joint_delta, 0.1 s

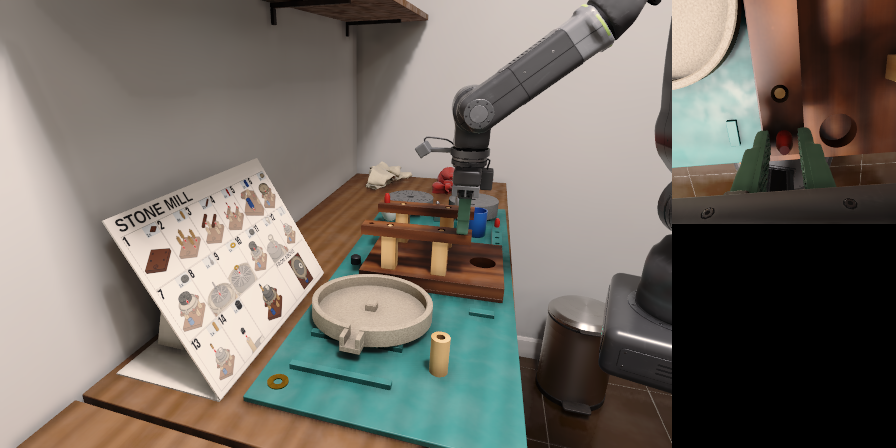R joints -20 23 105 0 51 6, 435 68 956, 1 0 -100, 25 -97 1, 24. Torso joints 446. Camera 206 862 1258, 52 -78 -35, -84 -55 -2

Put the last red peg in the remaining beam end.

R500485491500524499500
